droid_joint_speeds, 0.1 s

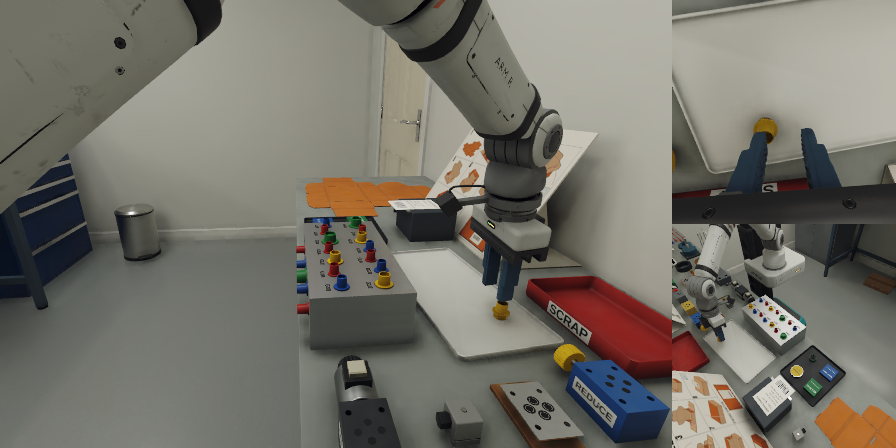R joints 60 44 77 3 52 27, 398 -581 852, 10 -10 -99, 100 2 10, 30. Torso joints 395. Base. Camera -20 -276 1114, 93 -12 -34, -13 -99 1

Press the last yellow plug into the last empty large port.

[0.05, 0.26, -0.52, -0.09, 0.76, 0.11, 0.73, 0.000, 0.000, 0.000, 0.00]
